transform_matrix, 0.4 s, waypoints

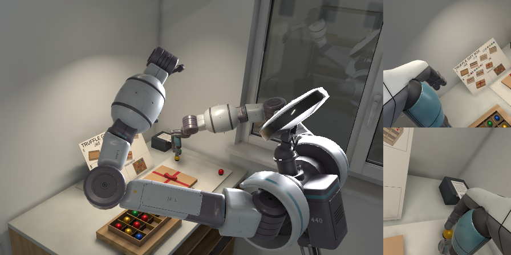R 889 -350 956, 3 3 -100, 86 -51 1, 12, tips 21 35 153, 23 81 155, 9 55 93. L 620 191 1435, 0 0 -100, -100 0 0, 119, tips 21 14 152, 30 -130 154, 6 -130 154. Base. Camera -295 1077 1971, 55 -72 -42, -77 -63 7
right matrix: 0.508 0.861 0.026 0.889 0.861 -0.508 0.029 -0.350 0.038 0.008 -0.999 0.956; gripper: 0.012; thumb: 0.021 0.035 0.153; index: 0.023 0.081 0.155; middle: 0.009 0.055 0.093
left matrix: -0.001 -1.000 0.000 0.620 -1.000 0.001 0.002 0.191 -0.002 0.000 -1.000 1.435; gripper: 0.119; thumb: 0.021 0.014 0.152; index: 0.030 -0.130 0.154; middle: 0.006 -0.130 0.154
base: 0.000 0.000 0.000

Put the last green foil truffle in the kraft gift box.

right matrix: 0.487 0.872 0.050 0.957 0.872 -0.489 0.035 -0.472 0.055 0.026 -0.998 0.939; thumb: 0.022 0.036 0.153
left matrix: -0.001 -1.000 -0.001 0.620 -1.000 0.001 0.002 0.192 -0.002 0.001 -1.000 1.435
